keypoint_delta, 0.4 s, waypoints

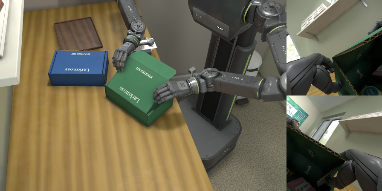R -65 844 913, -14 70 -70, -39 -69 -61, 34, tips 12 19 104, 18 66 106, 3 66 105, -11 60 102, -23 62 92. L 73 845 761, -69 72 -8, 66 67 34, 31, tips 12 -19 104, 18 -61 105, 4 -64 105, -10 -64 102, -23 -66 92. Base. Camera 958, 1 74 67, 100 -1 0

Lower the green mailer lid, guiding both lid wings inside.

R468497500539502507562511502t501499500i500498500m500498500r500500500l500500500 L495488488525516522500509525t502510501i500495500m500500500r500500500l500500500 B500500500
